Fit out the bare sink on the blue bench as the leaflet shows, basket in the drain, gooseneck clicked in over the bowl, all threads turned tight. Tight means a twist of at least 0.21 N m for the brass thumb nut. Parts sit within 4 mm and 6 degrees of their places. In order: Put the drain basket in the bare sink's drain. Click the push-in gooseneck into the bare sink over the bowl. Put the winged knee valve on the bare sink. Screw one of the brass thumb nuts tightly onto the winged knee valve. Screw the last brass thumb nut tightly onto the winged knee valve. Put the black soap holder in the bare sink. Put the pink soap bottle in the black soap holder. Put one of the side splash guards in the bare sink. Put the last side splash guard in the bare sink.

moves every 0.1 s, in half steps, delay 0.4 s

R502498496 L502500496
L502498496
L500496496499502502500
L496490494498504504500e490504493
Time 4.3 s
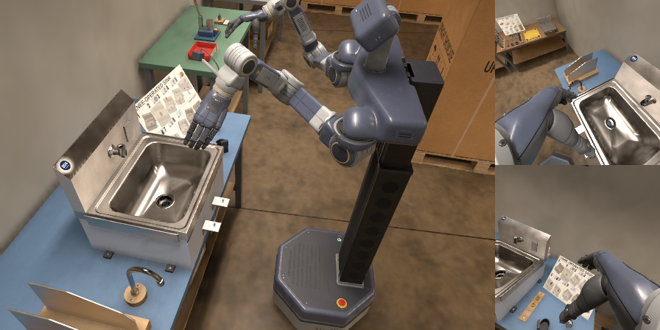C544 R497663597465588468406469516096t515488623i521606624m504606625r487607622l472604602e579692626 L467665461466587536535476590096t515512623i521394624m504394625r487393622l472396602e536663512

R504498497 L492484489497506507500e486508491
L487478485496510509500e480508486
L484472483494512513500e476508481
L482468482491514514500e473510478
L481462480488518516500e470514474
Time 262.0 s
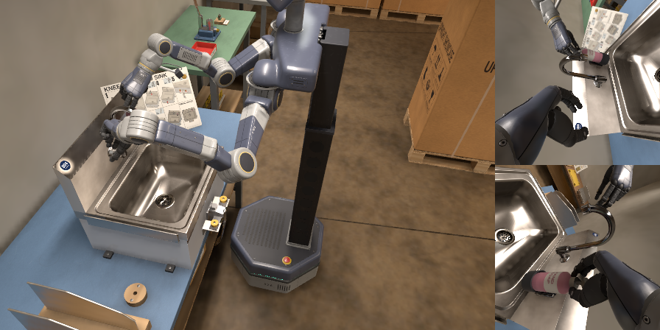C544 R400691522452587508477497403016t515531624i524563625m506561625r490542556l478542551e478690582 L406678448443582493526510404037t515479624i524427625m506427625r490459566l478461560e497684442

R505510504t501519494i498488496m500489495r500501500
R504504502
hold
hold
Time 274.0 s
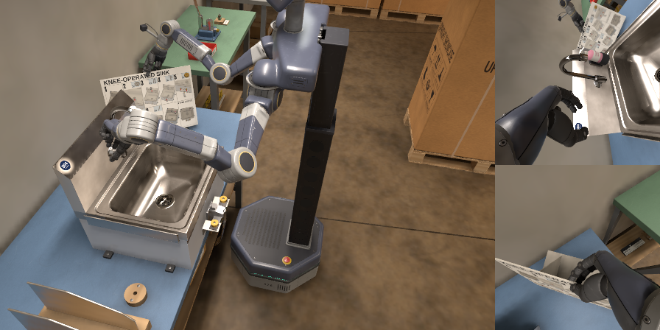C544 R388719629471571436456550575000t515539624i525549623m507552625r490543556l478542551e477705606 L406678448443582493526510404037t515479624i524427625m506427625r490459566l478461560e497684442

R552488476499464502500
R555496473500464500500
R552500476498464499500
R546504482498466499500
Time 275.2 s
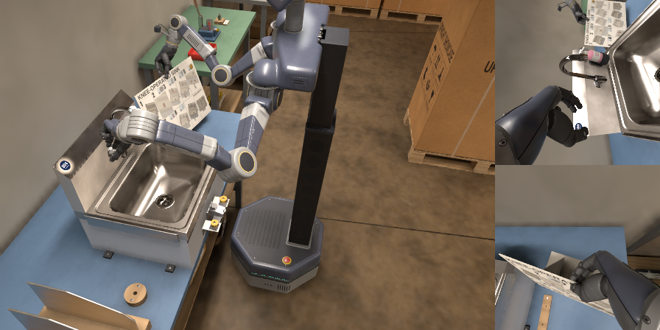C544 R411717618516571432420550533000t515539624i524550624m507551625r490543556l478542551e479708608 L406678449443582493526510404037t515479624i524427625m506427625r490459566l478461560e497684442

R496524503
R489518508
R484512510
R482508509
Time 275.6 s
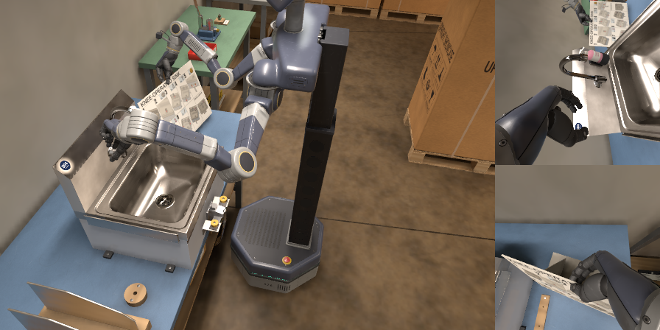C544 R411725618516571431419550532000t515539624i524551624m507551625r490543556l478542551e481712608 L406678448443582493526510404037t515479624i524427625m506427625r490459566l478461560e497684442

R481508511
R481510511
R482510509
R482510509
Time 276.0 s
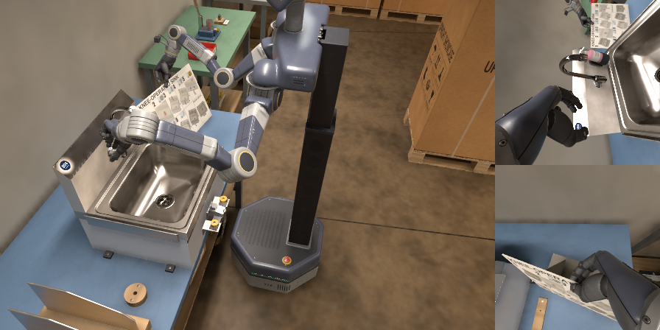C544 R408729619517571431419550532000t515539624i525551624m507551625r490543556l478542551e481713609 L406678448443582493526510404037t515479624i524427625m506427625r490459566l478461560e497684442

R482510509500500500500
R485510508
R490508506
R496506505
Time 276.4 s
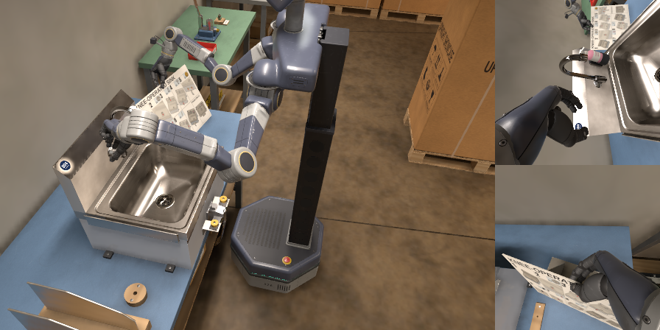C544 R403731621517571431419550532000t515540624i525552624m507551625r490543556l478542551e479710612 L406678448443582493526510404037t515479624i524427625m506427625r490459566l478461560e497684442

hold
hold
hold
Rt502520492i497493497m498490494
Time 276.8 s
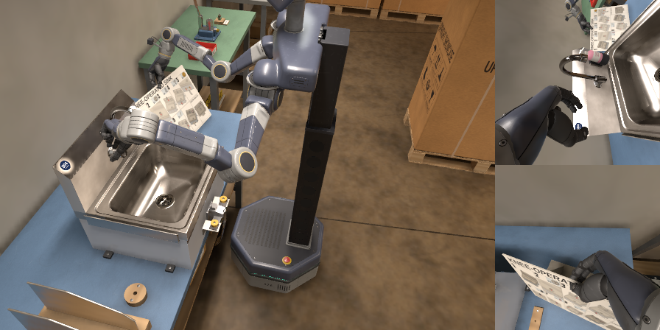C544 R400732623517571431419550532000t516539624i525552624m507551625r490543556l478542551e478707614 L407678448443582493526510404037t515479624i524427625m506427625r490459566l478461560e497684442

Rt499500500i500499500m500499500
Rt500499500i500502500m501502500
Rt500498500i501503500m502503500
Rt500499499i501505500m501505500
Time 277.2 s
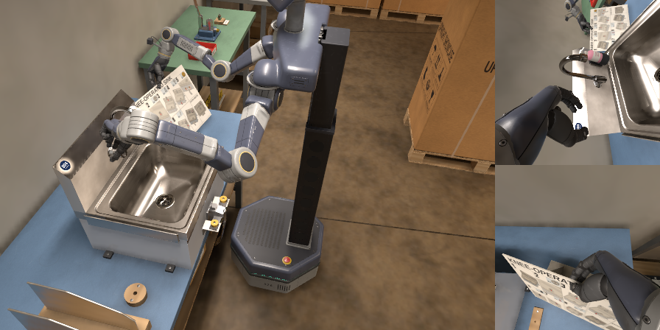C544 R399732623517571431419550532000t516539624i525552624m507551625r490543556l478542551e477707615 L407678448443582493526510404037t515479624i524427625m506427625r490459566l478461560e496684442

Rt500495499i501509500m500511500r500499502l500499501
Rt500488499i500514501m500516500r500497503l501497503
Rt500488499r500498506l501498505
Rt499492499i499508501r500499504l500499503
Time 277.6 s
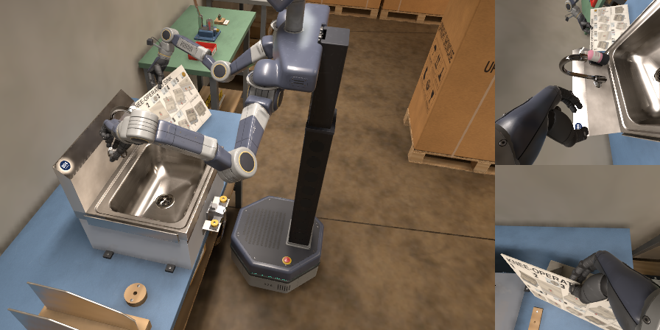C544 R399733623517571431419550532003t516534625i525554624m507552625r490543556l478542551e477707615 L406678448443582493526510404037t515479624i524427625m506427625r490459566l478461560e496684442

Rt499499500r500500503l500500502
Rr500500502l500500502
Rt500502501i499501500r500500502
Rr500500502
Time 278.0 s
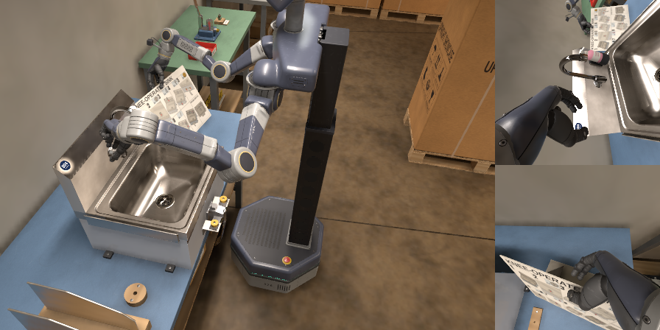C544 R399733623517571431419550532029t515523624i525567625m507568625r490540560l479539555e478708615 L406678448443582493526510404037t515479624i524427625m506427625r490459566l478461560e497684442

Rr500500502l500500502
R502498501r500500502
Rr500500502
R498486504l501500501
R488468507
R479456512
R476452513
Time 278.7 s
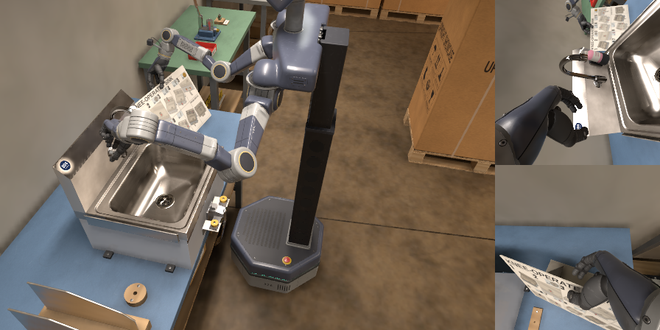C544 R399733623517571431419550532030t515524624i524569625m507569625r490540564l478539558e478707615 L406678448443582493526510404037t515479624i524427625m506427625r490459566l478461560e497684442

R484460510
R496480505
hold
hold
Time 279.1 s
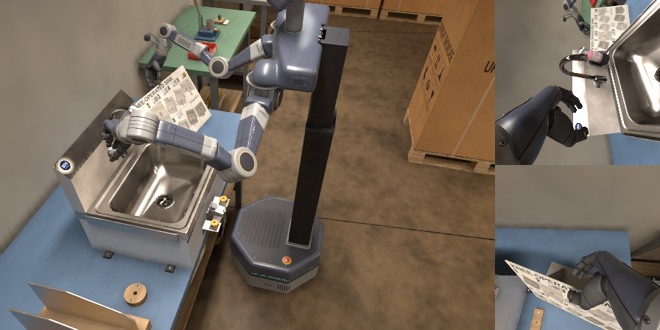C544 R396728624517571431420550532030t515524624i524569625m507569625r490540566l479539559e475702617 L406678448443582493526510404037t515479624i524427625m506427625r490459566l478461560e497684442

Lt500501501i500498501
Lt499508502i498490502m499508496
Lt500519502i496479502m499521480
Lt500527499i494475499m499528461
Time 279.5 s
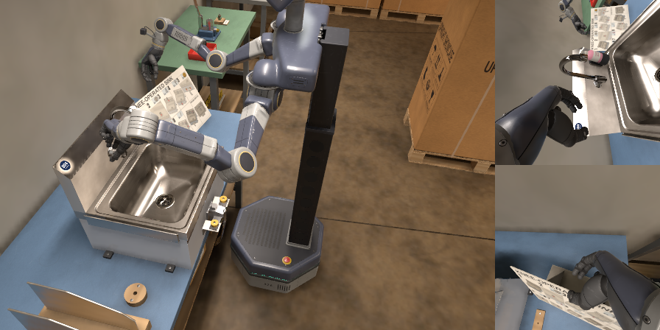C544 R394722625517571431419550532030t515524624i524569625m507569625r490540566l479539559e473697619 L406678448443582493526510404037t515479624i524427625m506427625r490459566l478461560e497684442

Lt500525497i494478496m500520456
Lt500516497i495487496
Lm501502490
Lm501500496
hold
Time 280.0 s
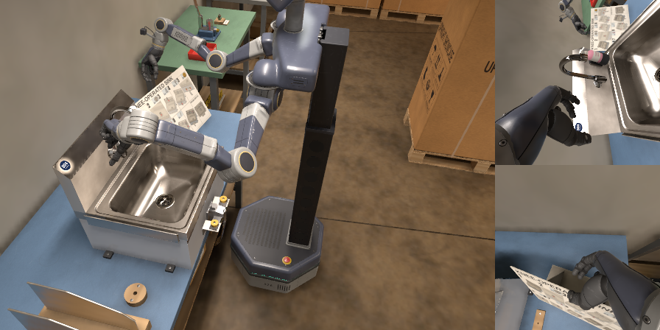C544 R394723625517571431419550532030t515524624i524569625m507569625r490540566l479539559e473698619 L406678448443582493526510404054t515496626i520407627m505448605r490459566l478461560e497684442

hold
hold
hold
hold
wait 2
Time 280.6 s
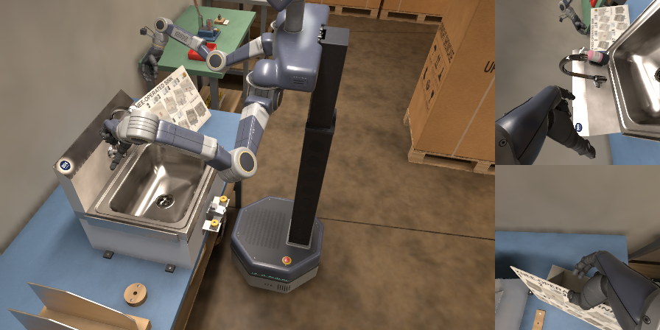C544 R394723625517571431419550532030t515524624i524569625m507569625r490540566l479539559e473698619 L406678448443582493526510404072t515512623i515394624m506456574r490459566l478461560e497684442

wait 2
R505498504502500501500 L503500504t500499500i499502501
R514492511507500503500 L505516509500502500500t500491502i499515502
R527486522512502508500 L507536517498506499500t500485502i500518502
R542480536519504511500e516534481 L510558525498508499500t500485501
R558478546524504514500 L511572532498508499500t500489500i500510500
R568482553528504516500 L511582537498510499500t500491500i500511500e517556515
R573488560530504517500 L512586539498512499500t500489500i500511500e518556518
R578494564529504518500 L510580538497512501500t500489500i500511500e515552520
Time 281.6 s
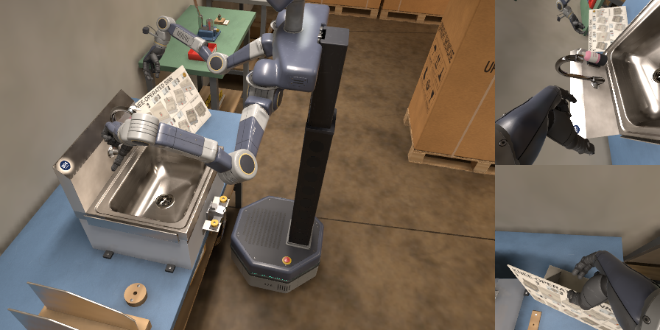C544 R396721628514575435418546535030t515524624i524569625m507569625r490540566l479539559e474701617 L407683450443582494524509403058t515505625i515407626m506456574r490459566l478461560e497687442

R581502566529504518500 L508570533497510501500t500491500
R583508567530504517500 L508554524498508499500t500491500i500506500
R583512567528504516500 L507536517t500499500i500502500
R583514567526504515500 L505516509500502500500t501496499i501509499m500500499r500500499l501500499
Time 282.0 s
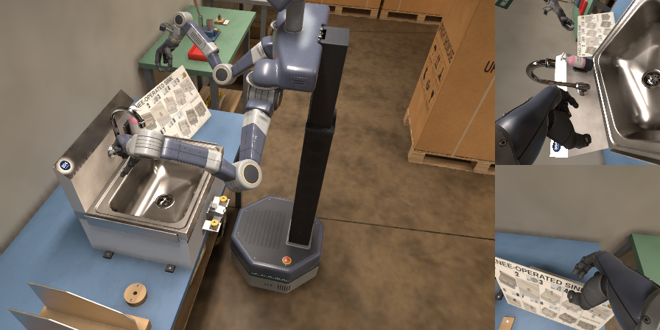C544 R410718639502588452415527546030t515524624i524569625m507569625r490540566l479539559e481712615 L409701458443582497516508402037t515491625i515421626m506456574r490459566l478461560e501700446

R582518564526504515500 Lt500497500i500502500m499500500r500501500l501500500
R583520563523504516500 L504498502t500494499i500505499
R583520563523504516500 Lt501487497i501510497m500500498r500500498l500499498
R585520563523504516500 Lt500498500i500501500m501500500r500499500l500499500
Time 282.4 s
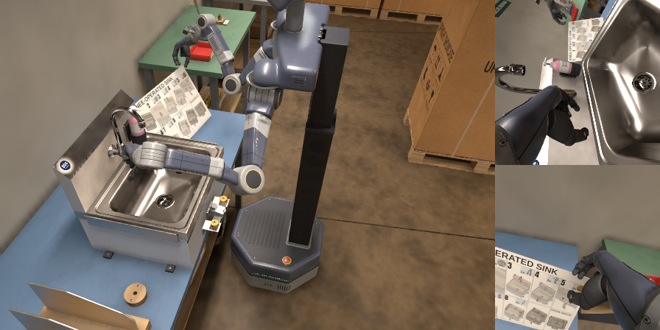C544 R427719655487595473415504553030t515524624i524569625m507569625r490540566l479539559e492725616 L410714463443582499510507401023t515480625i515428626m506456574r490459566l478461560e504708449

R586520562523504516500 Li499496501m500500501
R585522559523504516500 Lr500500501l500500501
R586522557523506516500
R587520558523506516500
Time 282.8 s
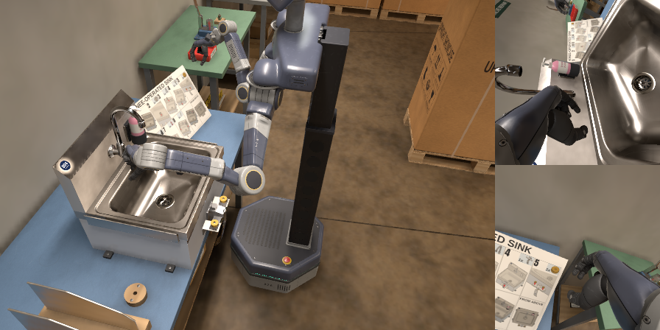C544 R445724669475597493418483554030t515524624i524569625m507569625r490540566l479539559e508736617 L410714464443582500510507401014t515475624i516435625m506456574r490460566l479461559e504708450

R586518555522504515500
R580514550520504514500
R572512544518504513500
R557510534514502511500
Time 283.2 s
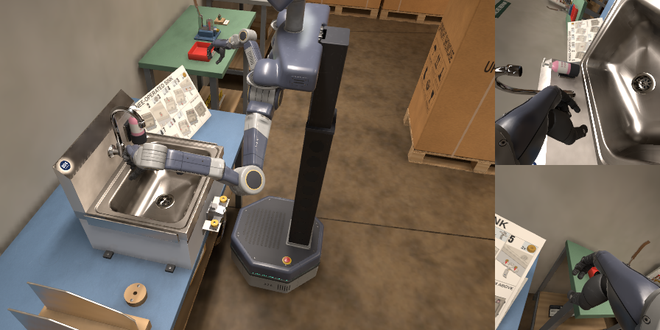C544 R464728683463592512423463552030t515524624i524569625m507569625r490540566l479539559e528743615 L410714464443582500510507401017t515475624i515431626m506456575r490460566l479460559e504708450

R538506523510502507500
R519502511
R507502503
hold
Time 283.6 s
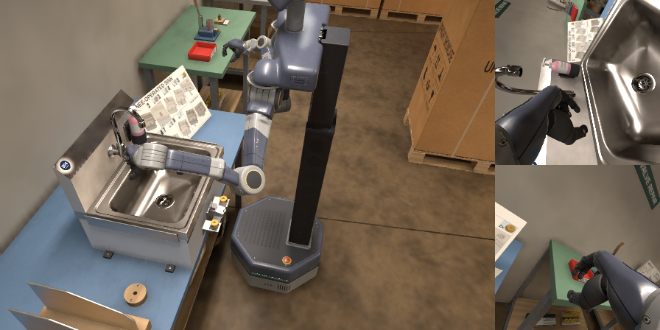C544 R481731694455585528429447547030t515524624i524569625m507569625r490540566l479539559e543745610 L410714464443582500510507401017t515476624i515431626m506456575r490460566l478460559e504708450

hold
R502500501
hold
B499502500
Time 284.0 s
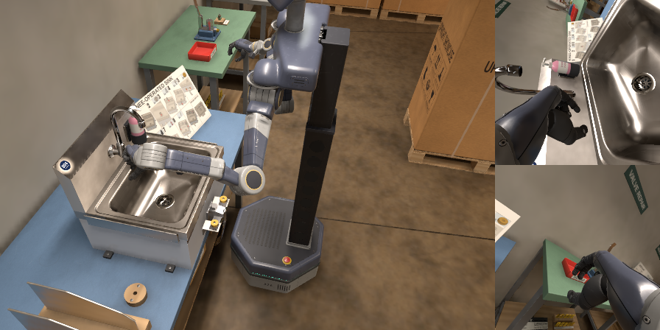C544 R486732697452582532432443545030t515524624i524569625m507569625r490540566l479539559e546744609 L410714464443582500510507401017t515476624i515431626m506456575r490460566l478460559e504708450

B497507500
B495515500
B492524500
B490531500
B487538501
B485544501
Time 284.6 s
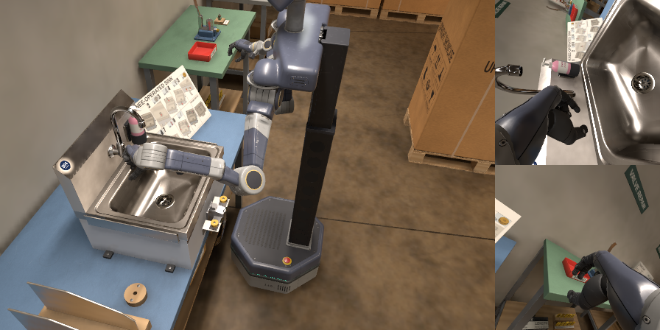C544 R486732697452582531431443545030t515524624i524569625m507569625r490540566l479539559e546744607 L410714463443582499510506401017t515476624i515431626m506456575r490460566l478460559e504708448

B483550501
B482554500
B480558500
B479561501
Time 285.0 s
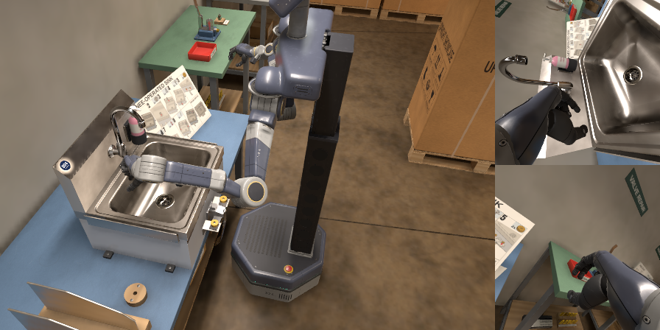C544 R487732682452582531431443545030t515524624i524569625m507569625r490540566l479539559e547744593 L412714449443582499510506401017t515476624i515431626m506456575r490460566l478460559e505708434

B479563501
B478564501
B478564501
B479562501
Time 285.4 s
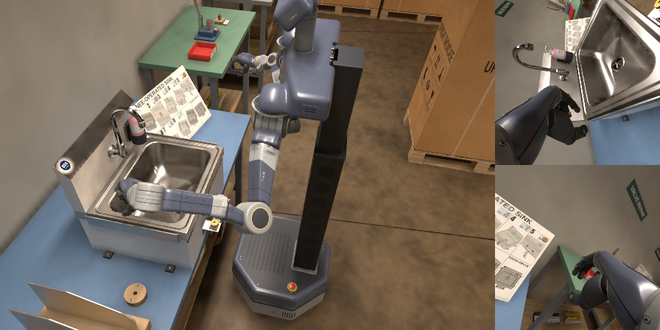C544 R490732657452582531431443545030t515524624i524569625m507569625r490540566l479539559e550744568 L414714423443582499510507401017t515476624i515431626m506456575r490460566l478460559e508708409

B480560501
B480557500
B482553500
B484548501
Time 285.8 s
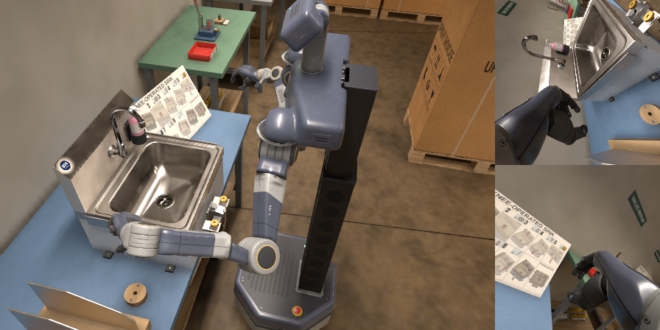C544 R492732626452582531431443545030t515524624i524569625m507569625r490540566l479539559e552744538 L418714392443582499511507401017t515476624i515431626m506456575r490460566l478460559e511708379

B486543501
B488536500
B490529500
B492521500
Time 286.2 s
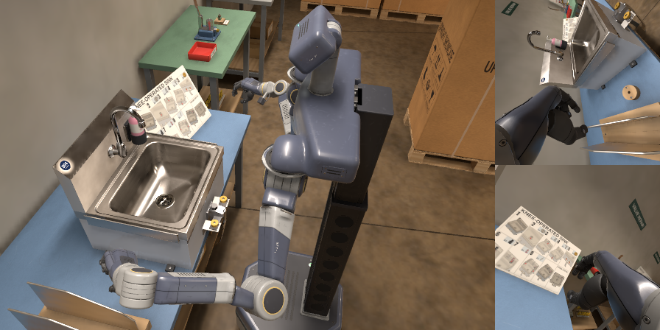C544 R495732599452582531431443545030t515524624i524569625m507569625r490540566l479539559e555744511 L421714365443582499511507401017t515476624i515431626m506456575r490460566l478460559e514708352

B495513500
B498505500
hold
hold
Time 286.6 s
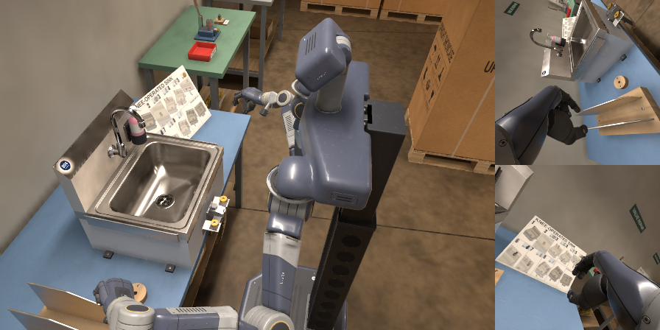C544 R496732581452582531431443544030t515524624i524569625m507569625r490540566l479539559e556744493 L423714347443582499511507401017t515476624i515431626m506456575r490460566l478460559e516708334

hold
hold
hold
hold
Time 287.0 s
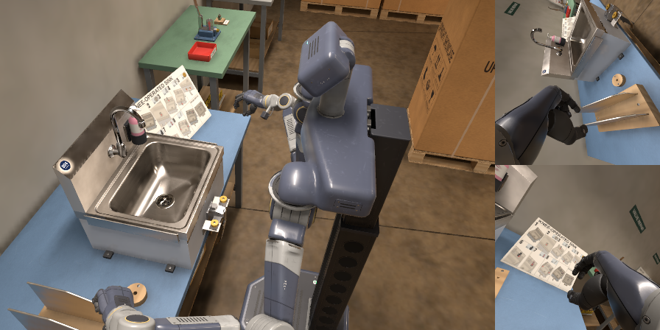C544 R497732578452582531431443545030t515524624i524569625m507569625r490540566l479539559e557744490 L423714344443582499511507401017t515476624i515431626m506456575r490460566l478460559e517708330

hold
hold
L490506511500502500500
L474514521500506500500
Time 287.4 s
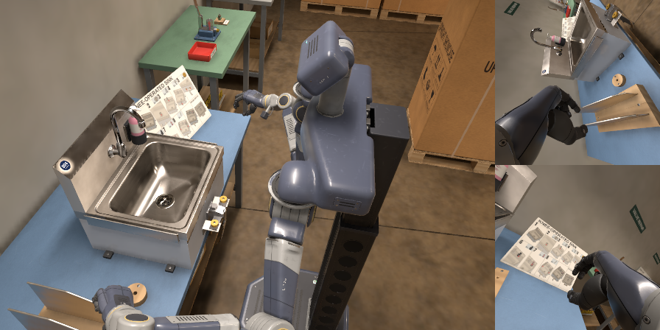C544 R497732578452582531431443544030t515524624i524569625m507569625r490540566l479539559e557744490 L423714344443582499511507401017t515476624i515431626m506456575r490460566l478460559e517708331

L458522531497508501500
L448528539497510501500
L440532546497512501500
L433532550496512500500e441486516
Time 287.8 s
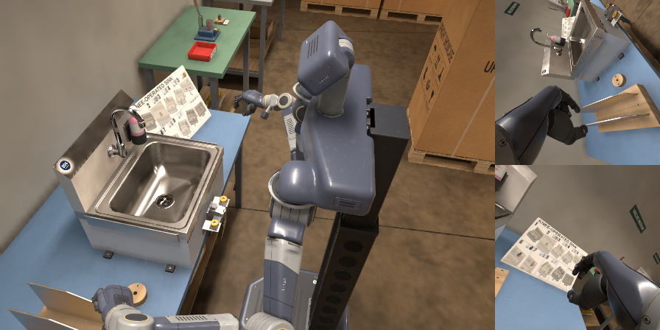C544 R497732578452582531431443545030t515524624i524569625m507569625r490540566l479539559e557744490 L422715345443582500510507401017t515476624i515431626m506456575r490460566l478460559e516708331

L433532552496514500500e438482519
L433532552496516503500e434482526
L434534553496516503500
L436534549496516503500
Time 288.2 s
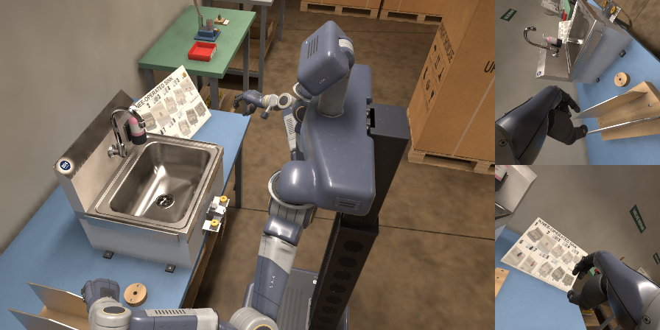C544 R497732578452582531431443545030t515524624i524569625m507569625r490540566l479539559e557744490 L410721353443582503503505400017t515476624i515431626m506456575r490460566l478460559e506708334

L443532544496516503500
L453528537497514501500
L465524525497510501500
L479516516498508504500
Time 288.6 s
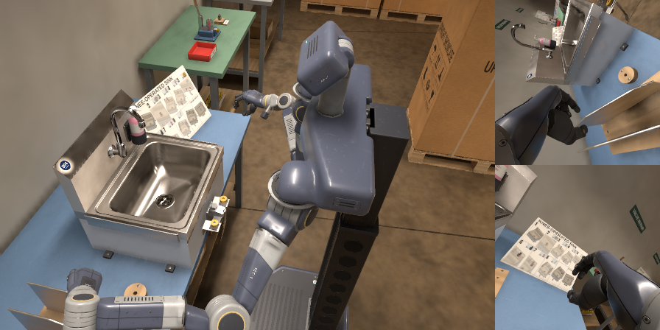C544 R497732578452582531431443545030t515524624i524569625m507569625r490540566l479539559e557744490 L395729365444582507491502400017t515476624i515431626m506456575r490460566l478460559e491704340

L492508507499504502500
L499500502
hold
hold
